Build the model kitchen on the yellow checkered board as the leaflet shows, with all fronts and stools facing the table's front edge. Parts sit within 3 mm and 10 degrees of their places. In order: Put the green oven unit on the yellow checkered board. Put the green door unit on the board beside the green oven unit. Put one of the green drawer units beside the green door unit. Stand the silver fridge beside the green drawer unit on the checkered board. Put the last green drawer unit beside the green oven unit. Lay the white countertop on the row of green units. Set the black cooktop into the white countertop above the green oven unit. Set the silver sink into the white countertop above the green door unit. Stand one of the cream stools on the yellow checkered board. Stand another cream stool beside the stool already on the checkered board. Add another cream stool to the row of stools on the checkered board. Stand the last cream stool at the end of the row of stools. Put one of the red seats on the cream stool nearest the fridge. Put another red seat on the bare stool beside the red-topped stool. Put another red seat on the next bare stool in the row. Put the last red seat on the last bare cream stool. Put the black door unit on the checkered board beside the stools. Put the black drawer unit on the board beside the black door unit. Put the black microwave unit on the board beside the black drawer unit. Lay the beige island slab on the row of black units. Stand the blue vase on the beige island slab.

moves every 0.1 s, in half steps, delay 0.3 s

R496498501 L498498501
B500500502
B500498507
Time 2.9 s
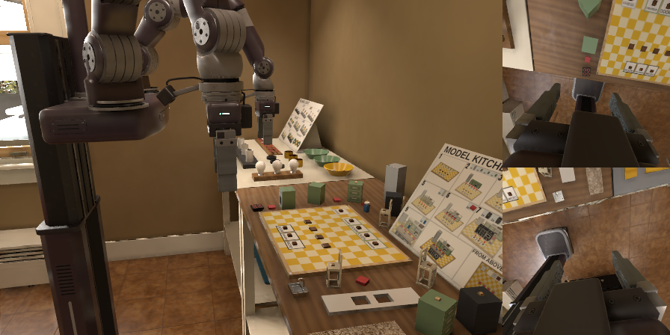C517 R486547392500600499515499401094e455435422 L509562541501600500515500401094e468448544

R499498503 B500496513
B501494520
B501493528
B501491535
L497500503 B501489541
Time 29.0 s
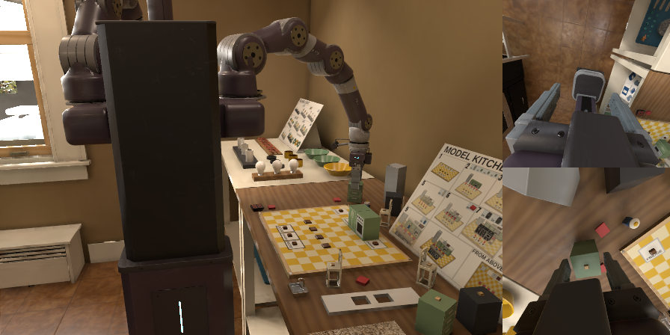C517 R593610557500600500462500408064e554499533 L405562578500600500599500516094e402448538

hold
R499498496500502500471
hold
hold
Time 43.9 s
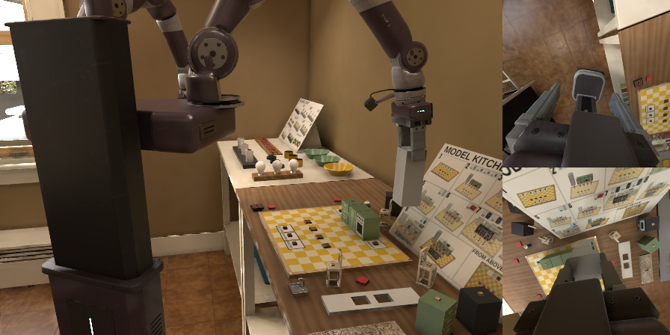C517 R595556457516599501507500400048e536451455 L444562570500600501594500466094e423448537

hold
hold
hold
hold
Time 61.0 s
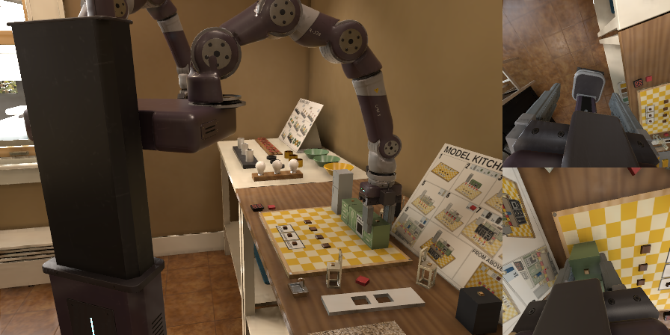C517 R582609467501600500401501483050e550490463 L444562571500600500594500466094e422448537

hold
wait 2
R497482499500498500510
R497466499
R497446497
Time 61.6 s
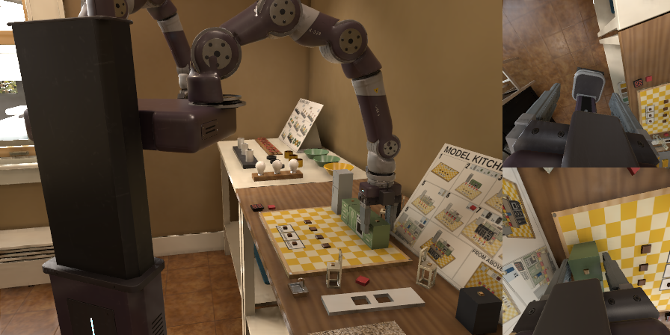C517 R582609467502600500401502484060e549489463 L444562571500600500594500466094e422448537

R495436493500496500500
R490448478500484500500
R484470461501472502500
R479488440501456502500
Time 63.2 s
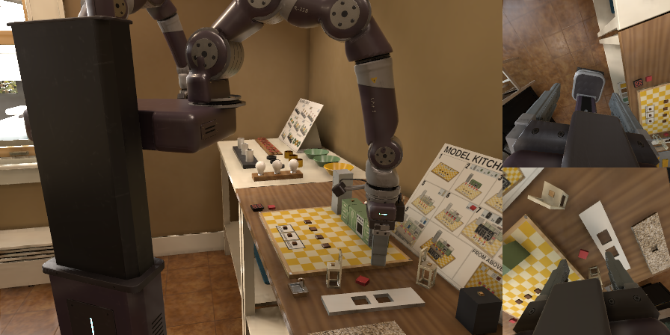C517 R565605421501600501482501402070e543480431 L444562571500600500594500466094e422448537

R489526476497482499500
R494510489
hold
R497500499500500500500
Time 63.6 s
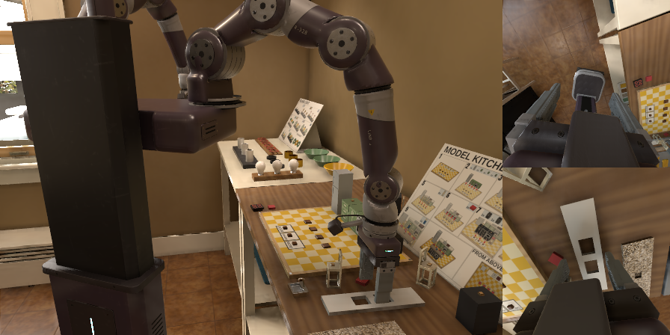C517 R561617411500600500510500400070e541492421 L444562570500600500594500466094e422448537

hold
R498498501
hold
hold
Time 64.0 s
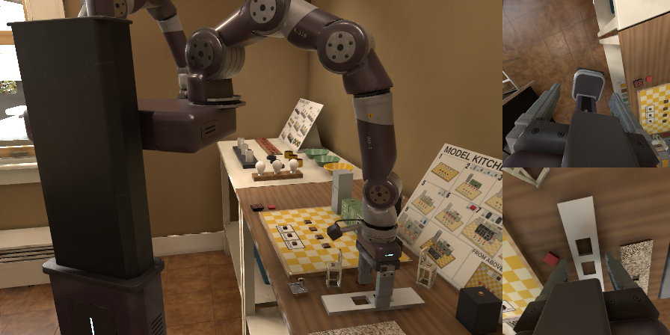C517 R561618410500600500512500401070e541494420 L444562571500600500594500466094e422448537

hold
R497506499
R497514499
R497518499
R498518501
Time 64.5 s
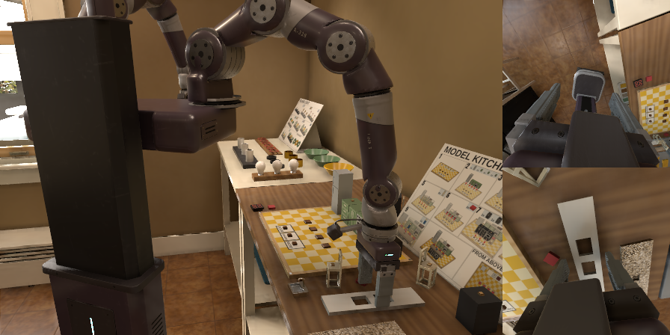C517 R561618410501600500512500401070e541494420 L444562571500600500594500466094e422448537

R500512500
R499506498
hold
hold
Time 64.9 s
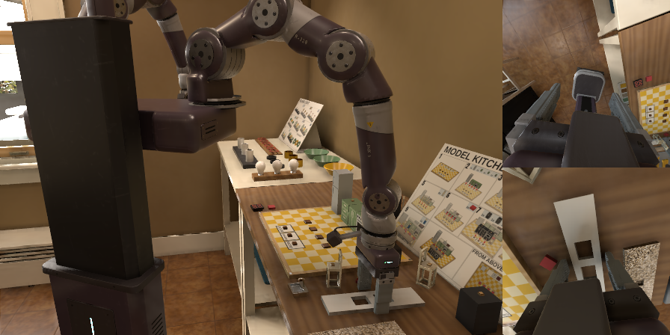C517 R560622410500600500512500401070e541498420 L444562570500600500594500466094e422448537

R498498501
R498498501500500500471
hold
hold
hold
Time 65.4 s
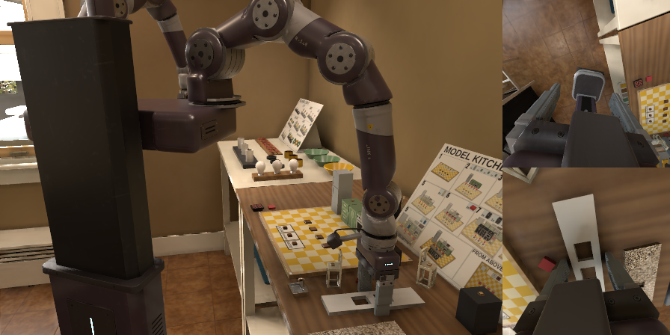C517 R561622410501600500512500401070e541499420 L444562570500600500594500466094e422448537

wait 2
R498484501
R498466501
R497438499
R497416499
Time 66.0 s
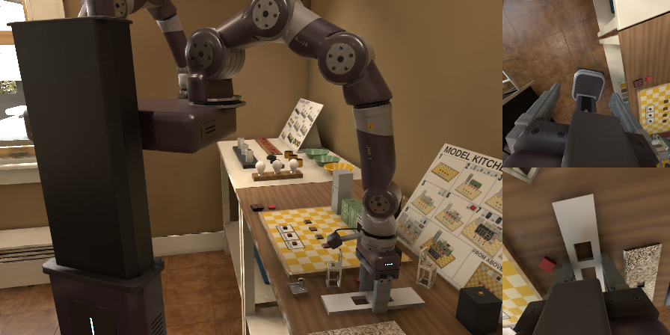C517 R561622410500600500512500401054e541499420 L444562570500600500594500466094e422448537

R499404503500502500500
R499406509500506500500
R503426527501516502500
R509450550503528501500
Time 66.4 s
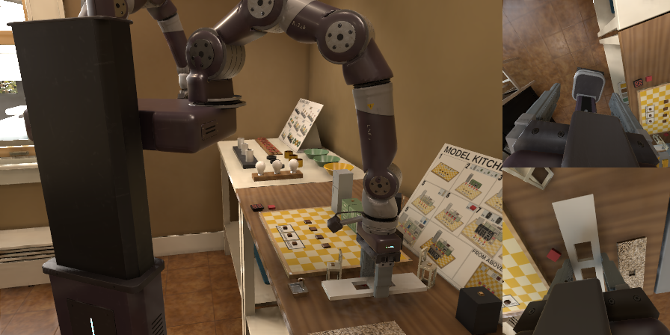C517 R561611410501600499512499401054e540487421 L444562570500600500594500466094e422448537

R516474577503544501500
R519490597500556500500
R522496611500562500500
R522498615502566499500
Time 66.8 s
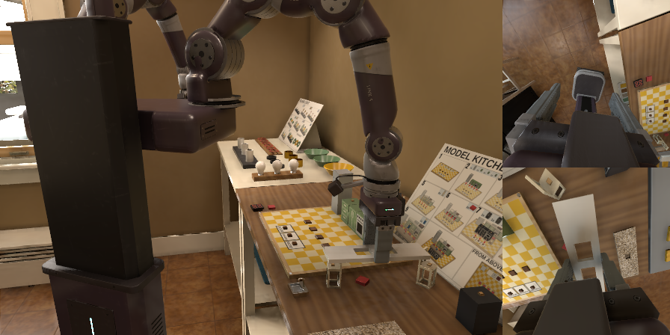C517 R562595415501600499501499400054e539473426 L444562570500600500594500466094e422448537

R522498617502566499500
R522500617502566499500
R524500617504566499500
R522498615504566499500
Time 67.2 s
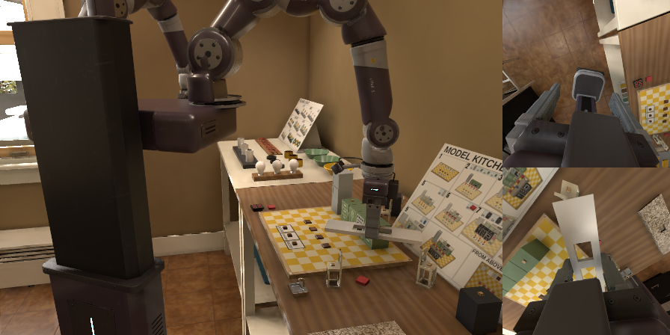C517 R567594438501600499458499409054e543471442 L444562571500600500594500466094e422448537

R523498613502566499500
R521498607502562499500
R518498593502552499500
R513500574502542499500
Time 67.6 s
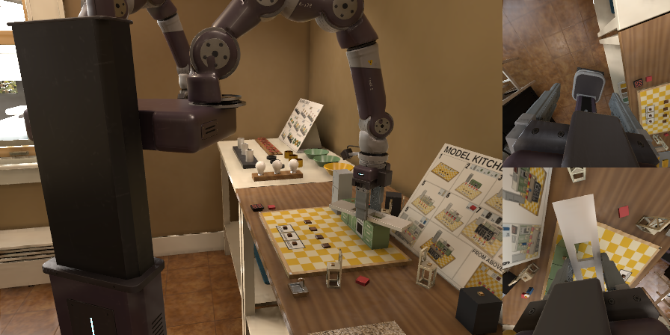C517 R573594462501600499420500439054e545473460 L444562571500600500594500466094e422448537

R509512550504530499500
R506524530504518499500
R503526514502508499500
R499520503
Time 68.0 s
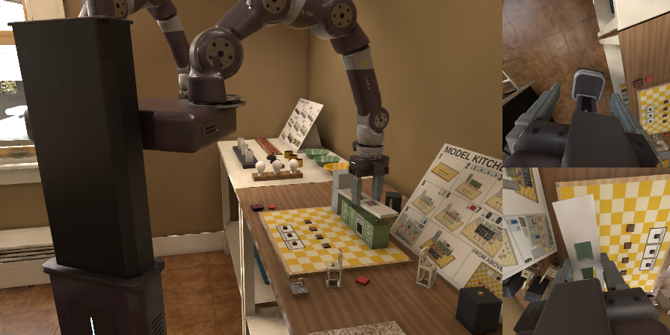C517 R577594482500600499403500474054e545476473 L444562571500600500594500466094e422448537

R497508499
hold
hold
hold
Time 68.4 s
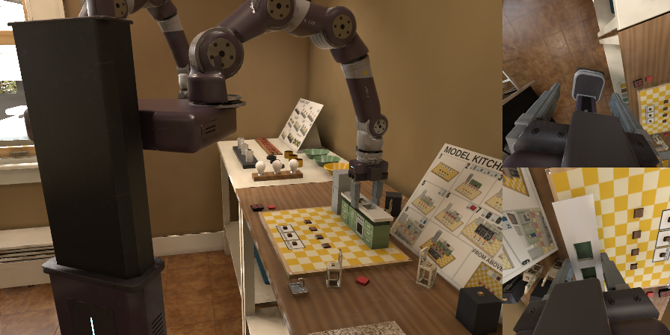C517 R579600486500600501402500482054e546481475 L444562571500600500594500466094e422447537

R497498499
hold
hold
hold
hold
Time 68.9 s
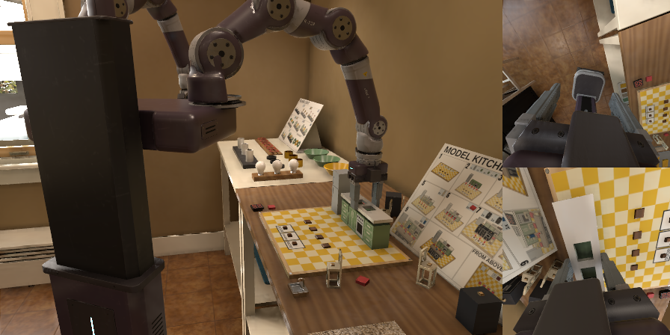C517 R579600486500600501402500482054e546482475 L444562571500600500594500466094e422448537

hold
hold
hold
R497496497
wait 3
R496500499
R496504499
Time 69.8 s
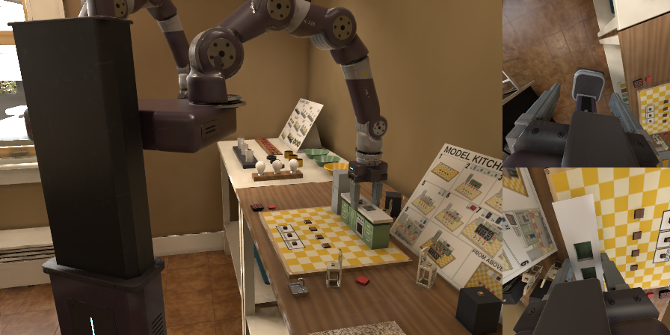C517 R578600486500600501402501482054e546481475 L444562571500600500594500466094e422448537

R496506499
R497504499499502498500
R497504499
R497506499500500500500
hold
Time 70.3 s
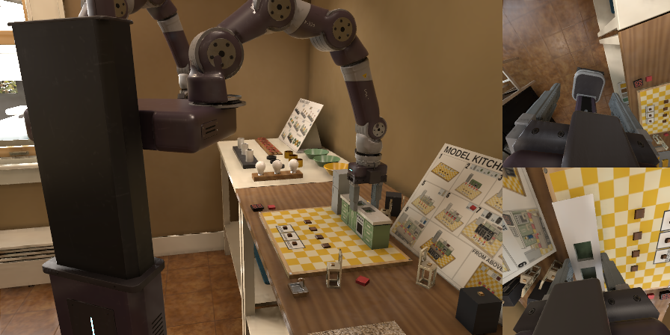C517 R578601486500600501402500483054e546482475 L444562571500600500594500466094e422448537

hold
hold
hold
R497498499500500500512
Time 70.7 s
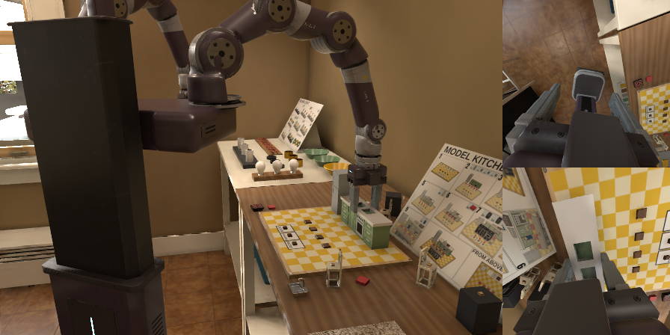C517 R578602486501600500401501483054e546483476 L444562571500600500594500466094e422448537

hold
R497498499
hold
hold
hold
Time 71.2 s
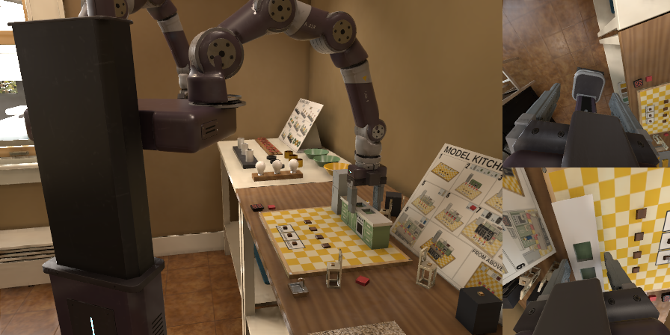C517 R578603486501600500401501483066e546484476 L444562571500600500594500466094e422448537

R497482499
R497466499
R494456502500496500500
R489454504500490500483
R477468512500476500500
R465486521500460500500
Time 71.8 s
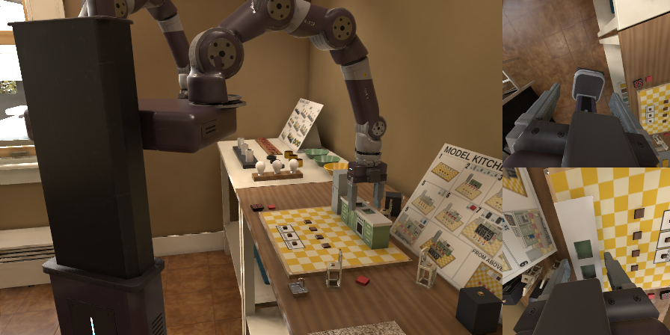C517 R578599486501600500401501483066e545481475 L444562571500600500594500466094e422448537

R453496529498446501500
R446498532498436501500
R441498536501430502500
R439498536501430502500
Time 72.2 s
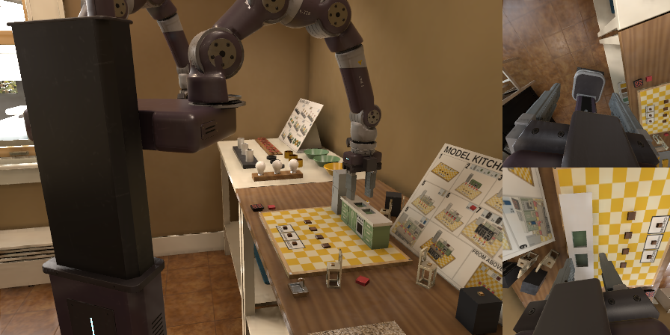C517 R574593489501600500406501466049e542474477 L444562571500600500594500466094e422448537

R439498536500430500500e466494531 Le500498500
R441498536500430500500
R441496536501430502500
R441498536501430502500
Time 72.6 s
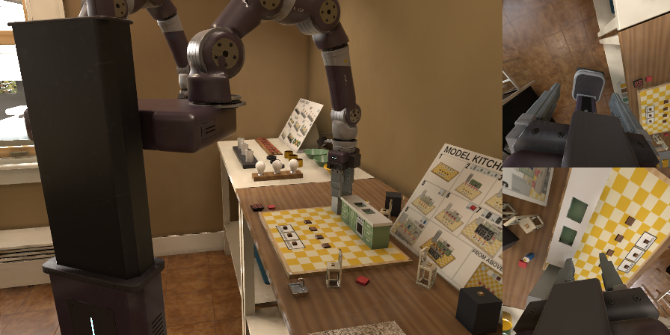C517 R563593497501600500433500426049e537472484 L444562571500600500594500466094e422448537

R441498536501432502500
R439498536500432500500
R439498536500430500500
R441498536501430502500
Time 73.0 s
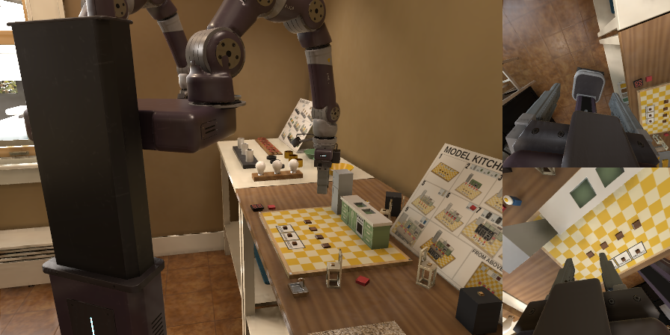C517 R550593505501600500479500402049e530470491 L444562571500600500594500466094e422447537

R441498536501430502500
R441498538501432502500
R441498538501430502500
R441500536501430502500
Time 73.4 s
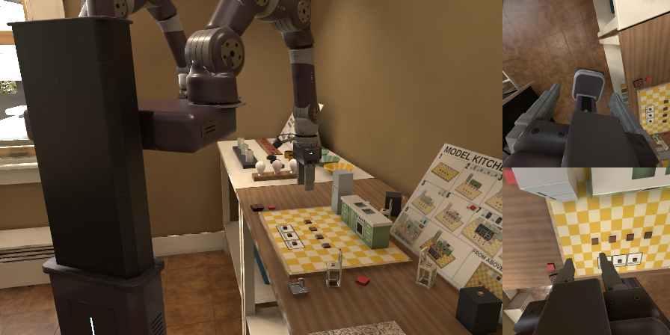C517 R538593514501600500530499405049e522469499 L444562571500600500594500466094e422447537

R441504536500432500500
R441512536500432500500
R441532536501430502500
R441552538501430502500
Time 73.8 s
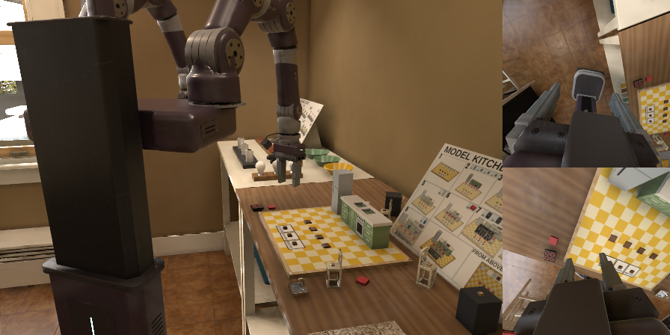C517 R526593522501600500574499432049e514469506 L444562571500600500594500466094e422447537

R443566537501432502500
R444570534501434502500
R453562529503444501500
R462550524502456499500
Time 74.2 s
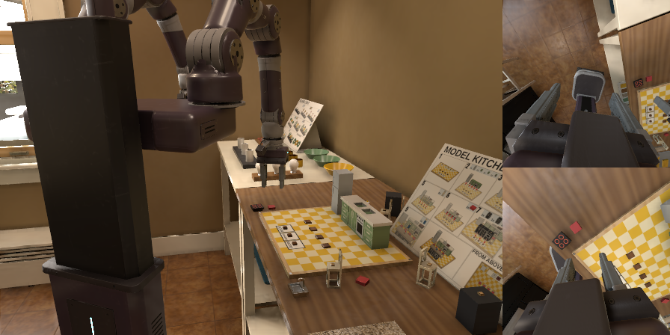C517 R514600530501600500597499477049e505475514 L444562571500600500594500466094e422447537

R474532516502470499500
R482520509503480501500
hold
R498502501500498500500
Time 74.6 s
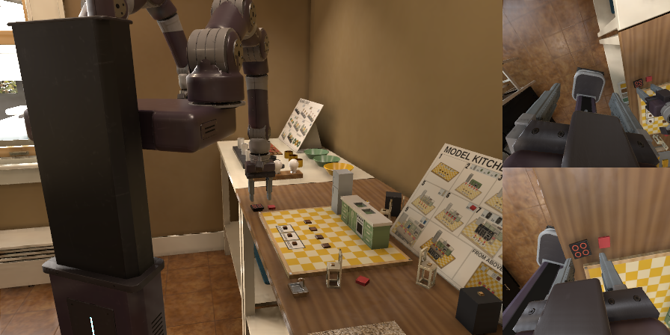C517 R504613537501600499598499519049e498488520 L444562571500600500594500466094e422447537

hold
hold
hold
hold
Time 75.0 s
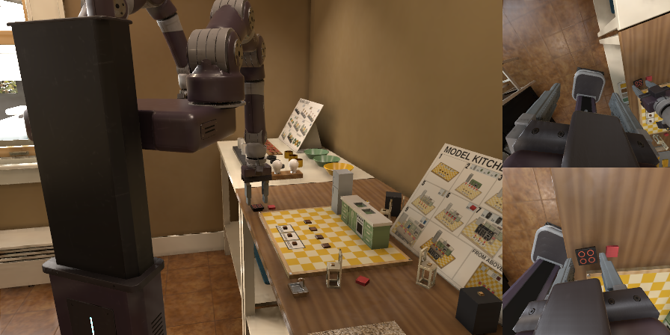C517 R502616539501600500596499528049e496491521 L444562571500600500594500466094e422447537

hold
R501498497
hold
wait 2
R498506501
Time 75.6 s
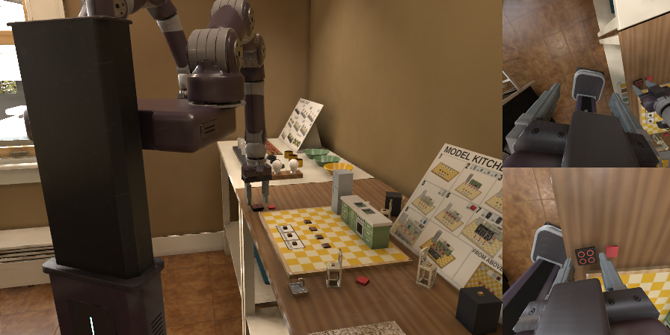C517 R502616539501600500596499528049e496491521 L444562571500600500594500466094e422447537

R499514503502502499500
R499516503
R500514500
R499510498
R499506498
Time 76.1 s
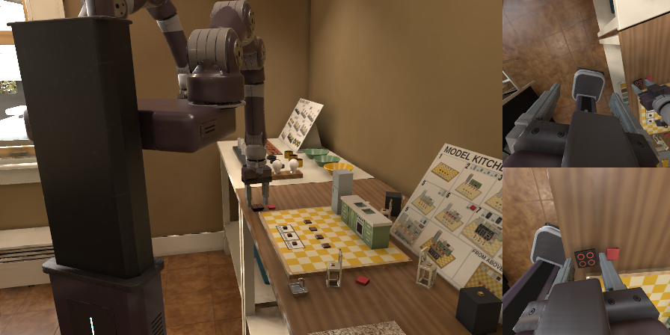C517 R502618539501600500596499527049e496493521 L444562571500600500594500466094e422447537

hold
hold
R499498498500500500479
hold
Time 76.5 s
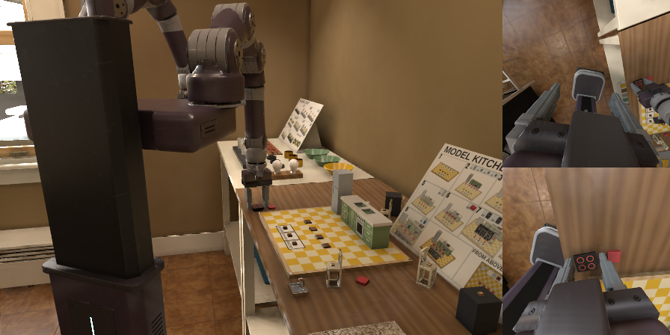C517 R502621540501600501596499527049e496496522 L444562571500600500594500466094e422447537

hold
hold
hold
hold
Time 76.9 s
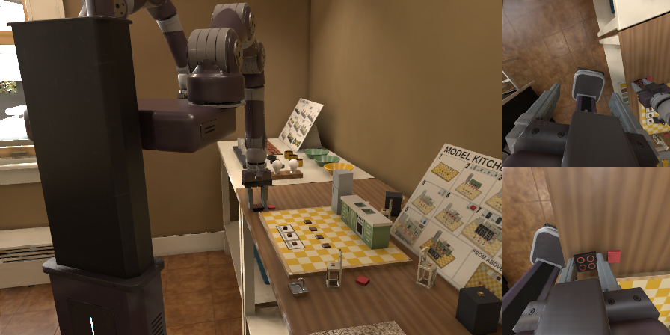C517 R502621540501600501596499527039e496496522 L444562571500600500594500466094e422447537

R499488498
R501476497
R511456490500508500500
R524438479500516500500
R547424464500528500500
R565420450498540501500
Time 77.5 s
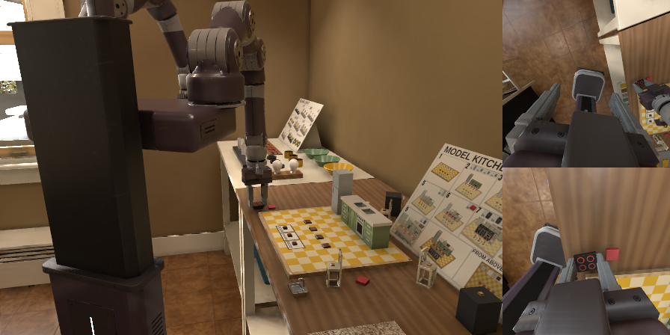C517 R502617539501600501596499526039e496494521 L444562571500600500594500466094e422447537

R581420440498550501500
R589428433498556501500
R592444431500558500500
R592460431499558498500
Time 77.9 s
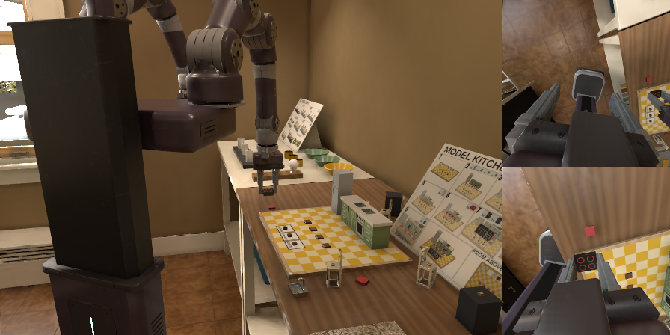C517 R513602531501600501600499503039e504479516 L444562571500600500594500466094e422447537

R594478431497558499500
R594490431497558499500
R594498431499558498500
R594498429499558498500
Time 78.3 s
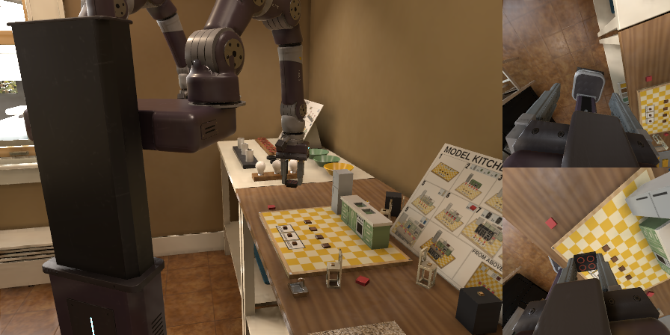C517 R532591516501600501593500462039e518467503 L444562571500600500594500466094e422447537

R594498429499560498500
R594498429499558498500
R591498432499556498500
R587500435499554498500
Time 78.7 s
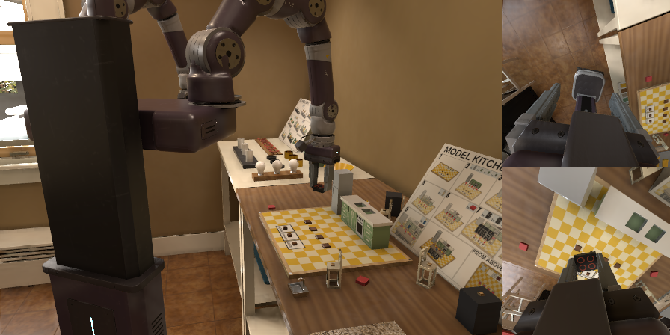C517 R552591501500600501569501428039e531467490 L444562571500600500594500466094e422447537

R576504444499548498500
R564510452497540499500
R545518465499528498500
R530524477499518498500
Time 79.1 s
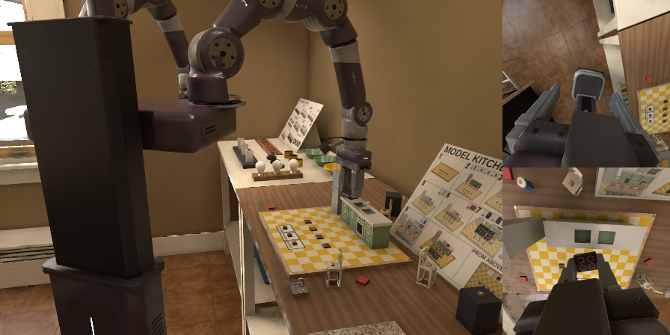C517 R571591487501600501536501407039e541470477 L444562571500600500594500466094e422447537

R512522487499510498500
R504512494
R499504498
hold
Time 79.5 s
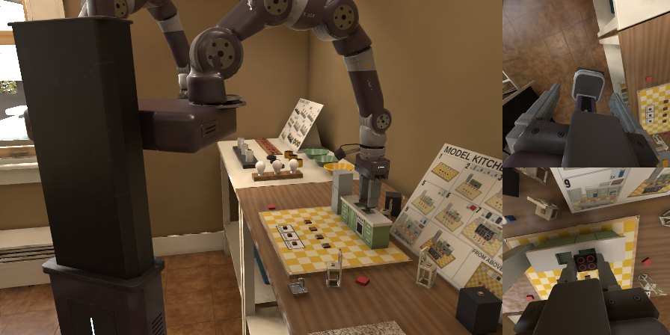C517 R579596480501600500518500402039e546476472 L444562571500600500594500466094e422447537

hold
hold
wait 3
R496496499
hold
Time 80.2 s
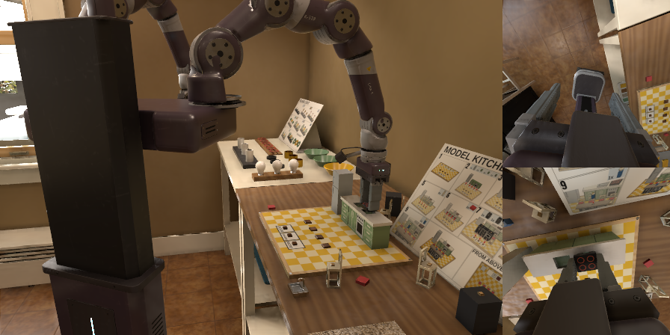C517 R580597480501600500517500401039e546478471 L444562571500600500594500466094e422447537

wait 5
R497500499
R497504499
R497506499
R497506499
R497506499
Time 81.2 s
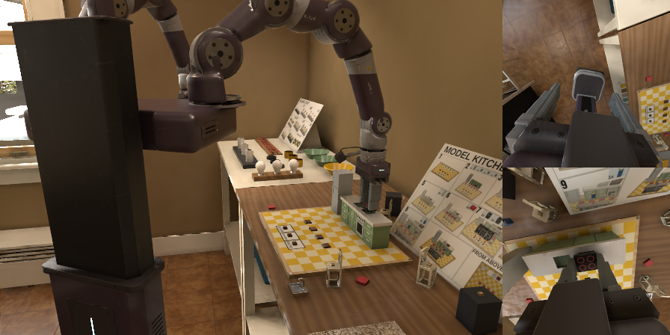C517 R579597480501600500517500401039e546478471 L444562571500600500594500466094e422447537

R497506499
R497508499
R497506499
R497502499
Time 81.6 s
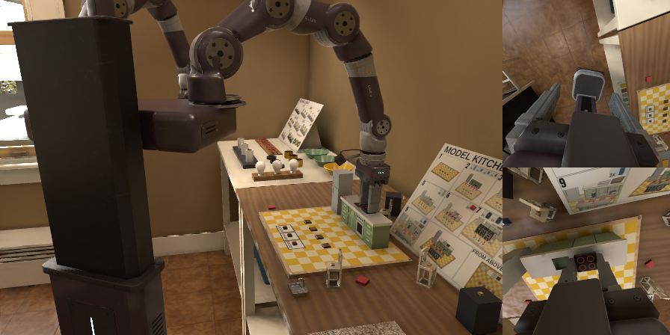C517 R579599480501600500517500401039e547480472 L444562571500600500594500466094e422447537

R497500499501500497500
hold
hold
R497500499500500500513
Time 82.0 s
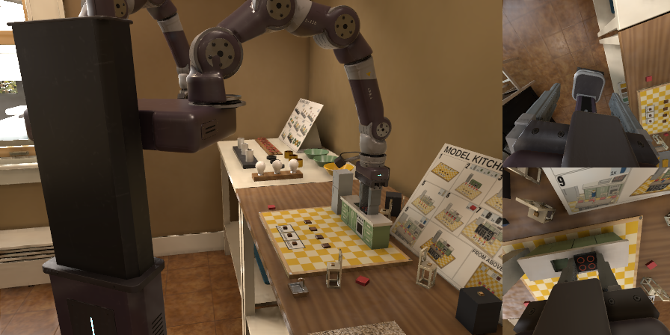C517 R579600480501600500517500401039e547481472 L444562571500600500594500466094e422447537

hold
R497498499
hold
hold
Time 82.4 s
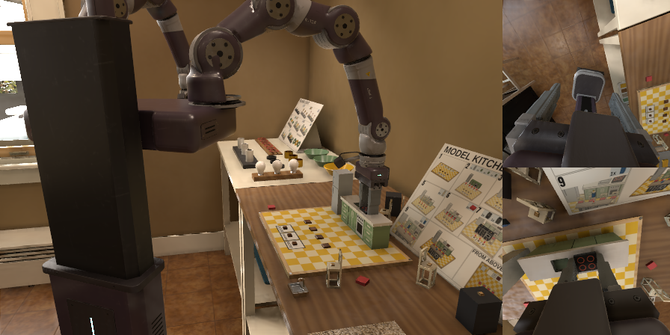C517 R579600480502600500517500401047e547481472 L444562571500600500594500466094e422448537

hold
hold
hold
R497484499
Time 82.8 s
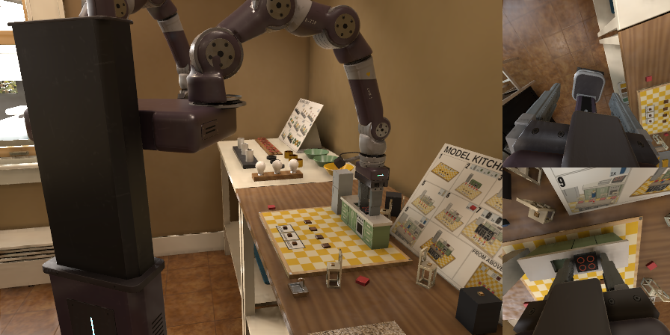C517 R579600480502600500517500401052e547481472 L444562571500600500594500466094e422447537

R497468499
R494458494500504500500
R485458486500510500500
R470472468500522500500
R455488450501534502500
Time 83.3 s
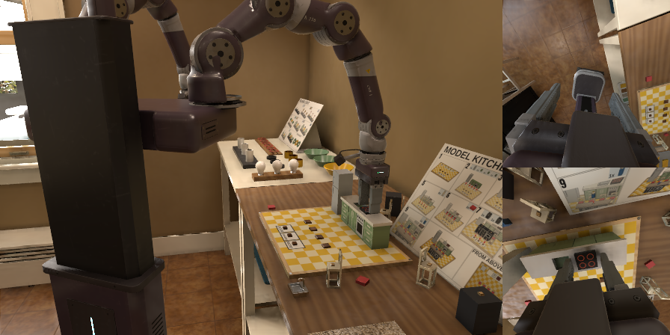C517 R579597480502600500517500401052e546478471 L444562571500600500594500466094e422447537

R437498431501548502500
R424498417500558500500
R418498410498564501500
R416498411499564503500
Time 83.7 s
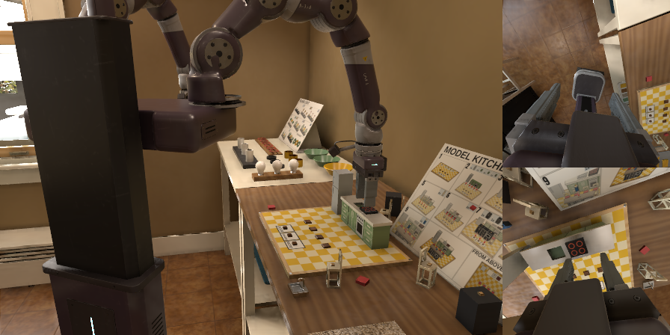C517 R574592474502600500502500400052e544471468 L444562571500600500594500466094e422447537

R415502409501564502500e470494432 Le501500502
R415508409500564500500e453504427 Le501500504
R416524411500564500500e454522423 Le501500504
R416542411501564502500e476540415
